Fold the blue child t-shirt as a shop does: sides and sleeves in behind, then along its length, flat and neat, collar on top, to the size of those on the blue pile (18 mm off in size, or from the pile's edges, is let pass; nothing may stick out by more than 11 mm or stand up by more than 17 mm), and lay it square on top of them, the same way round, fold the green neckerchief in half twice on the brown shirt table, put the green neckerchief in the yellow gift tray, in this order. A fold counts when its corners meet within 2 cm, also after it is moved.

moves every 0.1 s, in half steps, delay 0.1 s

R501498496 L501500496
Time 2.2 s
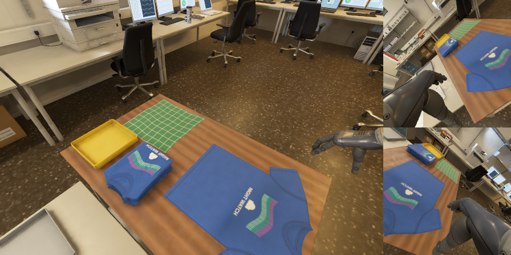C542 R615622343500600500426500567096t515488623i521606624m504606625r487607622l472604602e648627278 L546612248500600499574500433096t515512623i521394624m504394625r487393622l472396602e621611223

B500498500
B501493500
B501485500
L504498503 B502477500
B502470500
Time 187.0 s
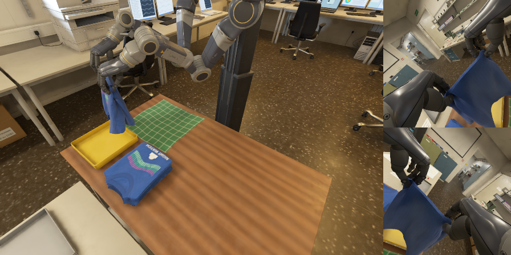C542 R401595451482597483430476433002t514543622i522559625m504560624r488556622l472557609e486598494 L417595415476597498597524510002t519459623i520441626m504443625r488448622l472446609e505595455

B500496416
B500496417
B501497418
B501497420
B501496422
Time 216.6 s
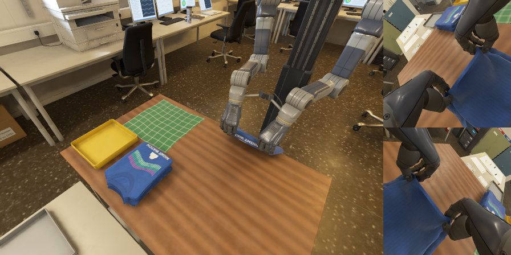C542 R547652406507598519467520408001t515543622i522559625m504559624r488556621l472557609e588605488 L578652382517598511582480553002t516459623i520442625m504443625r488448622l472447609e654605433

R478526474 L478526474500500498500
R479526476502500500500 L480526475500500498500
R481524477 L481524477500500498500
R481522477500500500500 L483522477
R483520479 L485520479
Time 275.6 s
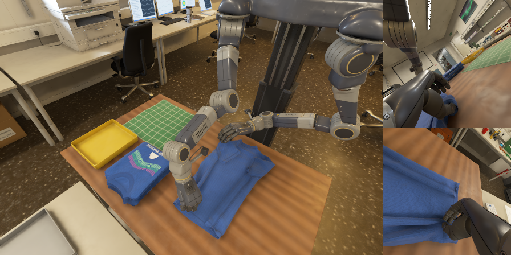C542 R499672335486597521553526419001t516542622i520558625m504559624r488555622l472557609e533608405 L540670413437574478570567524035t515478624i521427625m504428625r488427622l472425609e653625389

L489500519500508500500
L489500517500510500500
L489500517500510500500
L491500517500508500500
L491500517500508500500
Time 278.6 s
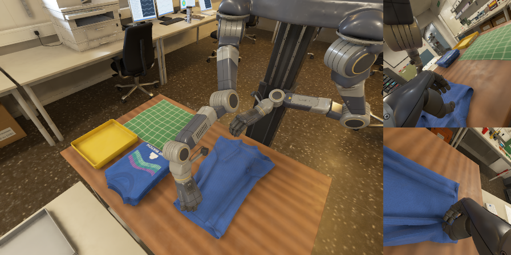C542 R499672335486597521553526419001t516542622i520558625m504559624r488555622l472557609e533608405 L555657413471595486585532542029t515474624i521430625m504431625r488430622l472428609e665618399

L514478478508486485500t500493499i500503500m500502500r500501500l500501500
L516476478508486485500t500499500i500499500m501500500
L516476478508484485500t500496499i500502500m500502500r500501500l500501500
L516478478508484485500t500503500i500501500m500501500r500501500
L513482482506486487500
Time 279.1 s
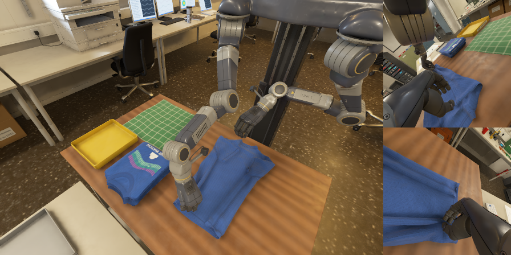C542 R499672335486597521553526419001t516542622i520558625m504559624r488555622l472557609e533608405 L560651407487599491581516556023t515471623i521432625m504432625r488432622l472429609e663618404

L510486487506490491500t500503501
L506490491503494494500
hold
L502498500
hold
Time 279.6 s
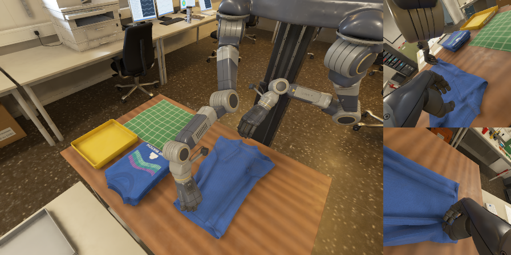C542 R499672335486597521553526419001t516542622i520558625m504559624r488555622l472557609e533608405 L561649405492599494579510560026t515474624i521433625m504433625r488432622l472429609e661619406

hold
hold
L500500502
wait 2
R499500504496500497500
R497504506495500495500 L502500500
R495506507491500494500e502502502
R495504505489500494500 L504500501500502500500
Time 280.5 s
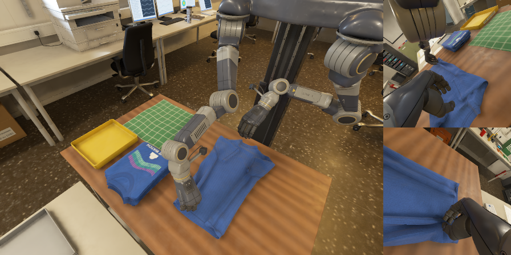C542 R499673335489598517554521418001t516542622i520558625m504559624r488555622l472557609e533609406 L561649404492599493579511560026t515474624i521433625m504433625r488432622l472429609e662619406

R495504505489500494500 L504502501500504500500
R497502506487500492500t500504499i500495499r500501500l500501500 L506502499500504502500
R497500506487500490500t500498501i500498500m500500501r500503500l500503500 L506502499500504502500
R495498505485500490500t499490502i501504501m500504501r500509500l500507500 L506502499500504500500
R495498505485500492500i501503501m500503501r500506500l500505500 L506502499498504500500
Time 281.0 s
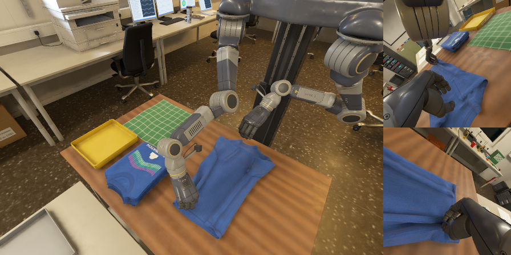C542 R498673335497600506555506417005t515539623i521559625m504560625r488558622l472560609e533611408 L563650404491599494581511557026t515474624i521433625m504433625r488432622l472429609e665616405

R497498506487500492500t500487501i500507500m500506500r500508500l500508500 L506504499498504500500
R499498504489500492500t500493501 L506504499500506502500t500501500
R500498502491500494500 L506502499500506502500
R502500500i500501500r500501500 L509502497500504502500
R504500499498500500500 L509504497500504500500
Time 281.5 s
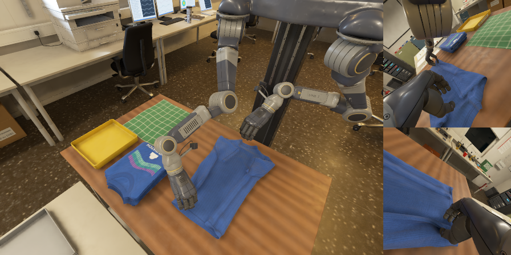C542 R497673335502600496555496417022t515528625i521565625m504566625r488566622l472568609e532612409 L564651403490599494584512553027t515474624i521433625m504433625r488432622l472429609e669614404

R507498495498500498500 L507504497498506500500
R507498493 L506502499498506502500
R507498491498500500500 L506502499500504502500i500499500m500499500r500499500
R510498489498500500500 L506502499500504500500
R510498489498500500500 L508504499500506500500
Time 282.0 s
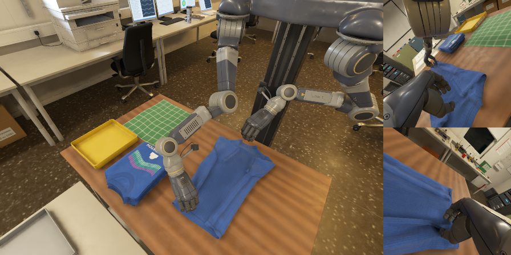C542 R499673333503600495555494417023t515528625i521565625m504566625r488566622l472568609e533611409 L566652402489599493586513549027t515474624i521432625m504432625r488431622l472429609e672611403

R509498491498500500500 L508504499
R509498491 L506502499500504502500
R507498491 L504502499498504502500
R507496493 L504502499498504500500
R507492493500502500500 L504502501
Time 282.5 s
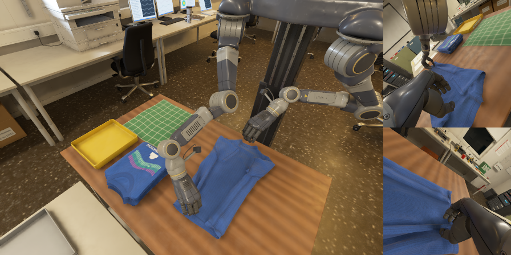C542 R501673330504600494555493417023t515528625i521565625m504566625r488566622l472568609e533611408 L567653401488599493588514546028t515474624i521432625m504432625r488431622l472429609e674609402

R509490493500504500500 L504500501500502500500
R507488493500504500500
R507488495498504500500t500501500m500499500
R506484499498506500500 L502500502
R507486505500508500500r500499500l500499500
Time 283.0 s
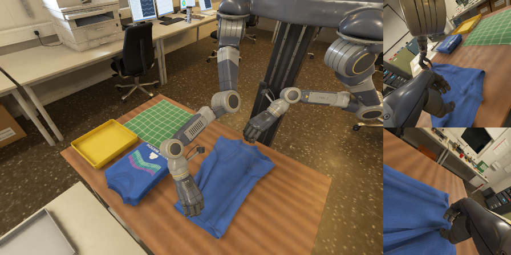C542 R503670328504600494552493415022t515528625i521565625m504565625r488566622l472568609e536611408 L568653401488599494588513545028t515474624i521432625m504432625r488431622l472429609e675608401

R513482510500512500500t500501499i500499500
R516480517500516500500t500502499i501500500
R519480521500520500500t500504499i500499500r500495500l501495500
R523482524500522500500t501508498i500497499m500498499r500497500l501497500
R524482526500524500500t500501500i500499500m500499500l500499500e545522533 L500500502
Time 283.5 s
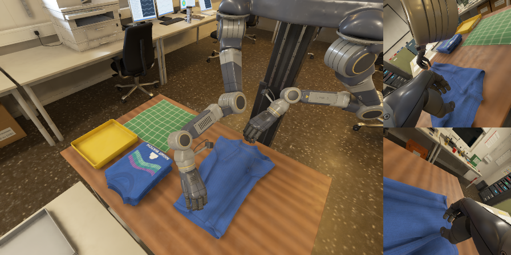C542 R508665332502600493537493407016t515533623i521564625m504564625r488562622l473564609e545617415 L568653401488599494588513545028t515474624i521432625m504432625r488431622l472429609e675608401

R524484528500524500500t500503499i500497499m501498499l500501500
R524486528500524500500t499497501i500502500m500501500l500500499
R522490526500524498500t500502500i500499500m500499500r500499500l500499500
R523496524500524498500t500499501i500499501m500498501
R523502522502524500500t500501500i500500501m500500501l500499500
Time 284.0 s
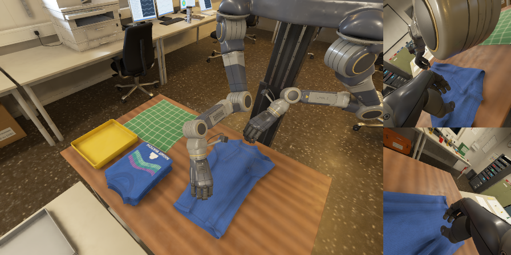C542 R514662339501600493515493401013t515534624i521563625m504563625r488561622l472564609e554622426 L568653401488599494588513545028t515474624i521432625m504432625r488431622l472429609e675608401

R523506524504524501500t500505499i500498500m500499500l500499500
R525508524502526500500t500501500i500499500r500499500l500499500 L500500502500502502500
R525512524502526500500t500504499i500497499m500498499
R525514524504526499500t500499501i500499500m500499500l500499500e516510541 L502500502500500500500
R523516522504526499500t500503499i500497499m500499500
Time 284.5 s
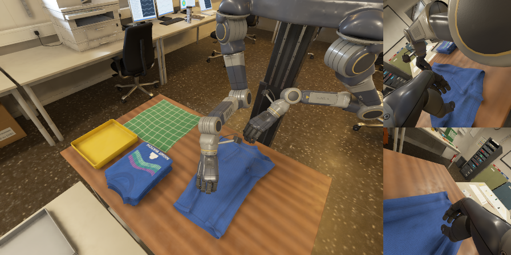C542 R520664345500600495493495400009t515537623i521560625m504561625r488560622l472563609e558626437 L568653401487599494589514544028t515474624i521432625m504432625r488431622l472429609e675608401

R521518520504522501500t500498500i500501500m500501500
R516516517502518500500t500504499i500497500m500498500
R510514512502514498500t500499500i500501500m500499500
R507516509502510498500t500504499i500498499
R503518505t501509497i500496498m500497499
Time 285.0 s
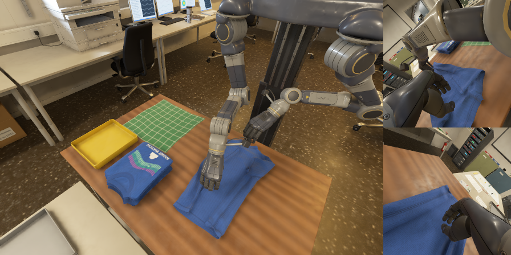C542 R524669349500600498475498403006t515538623i521559624m504560625r488560621l472562609e559628446 L568653401488599494589514544028t515474624i521432625m504432625r488431622l472429609e675608401

R502518502500504500500i500495499
R502516502t501507498
R501516504500502500500t500503499
R501516504500502500500t499489503i500503501m500502501
R502512502
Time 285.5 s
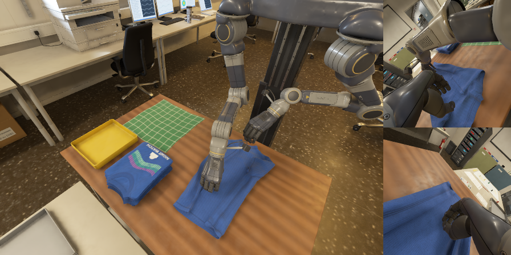C542 R524674349500600498472498404000t516543621i521556624m504558624r488560621l472562609e558628447 L568653401488599494589514544028t515474624i521432625m504432625r488431622l472429609e675608401

R500508502t499491503i500503501
R500504502t500495502
Ri500503501m500502501
Rt500495501
R500506502t500494501i500503501m500502501
Rt500493502
Rt500493502i500503501
Rt500493502
Rt500492502i500503501m500503501 L498498502
Ri500504501
